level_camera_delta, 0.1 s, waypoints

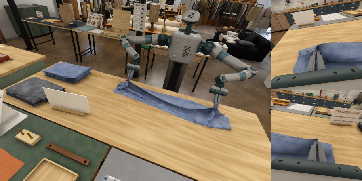R -17 685 1048, -29 54 -79, -94 0 34, 6. L 704 698 761, -30 54 -78, -94 -1 35, 5. Base. Camera 1617, 5 61 79, 100 -8 0

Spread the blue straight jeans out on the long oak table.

R504507510500500500500 L503505507499500500495 B500500500
